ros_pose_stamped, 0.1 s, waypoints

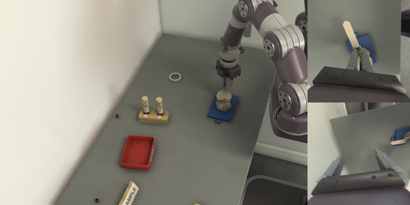R 311 -362 214, 0 0 -100, 0 100 0, 94. L 343 -107 90, 1 1 -100, -85 52 0, 13. Base. Camera 96 1052 1215, 32 -62 -72, -92 -37 -9
right_pose: {position: {x: 0.3113, y: -0.3621, z: 0.2140}, orientation: {x: 0.000, y: -1.000, z: -0.001, w: 0.001}}
right_gripper: {position: 0.0940}
left_pose: {position: {x: 0.3428, y: -0.1073, z: 0.0895}, orientation: {x: -0.489, y: 0.872, z: 0.001, w: 0.005}}
left_gripper: {position: 0.0129}
base: {forward: 0.0000, left: 0.0000, turn_left: 0.000}

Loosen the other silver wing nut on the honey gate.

right_pose: {position: {x: 0.3110, y: -0.3628, z: 0.2139}, orientation: {x: 0.000, y: -1.000, z: -0.001, w: 0.001}}
left_pose: {position: {x: 0.3420, y: -0.1078, z: 0.0896}, orientation: {x: -0.490, y: 0.872, z: -0.001, w: 0.001}}
left_gripper: {position: 0.0479}
base: {forward: -0.0001, left: 0.0000, turn_left: 0.000}
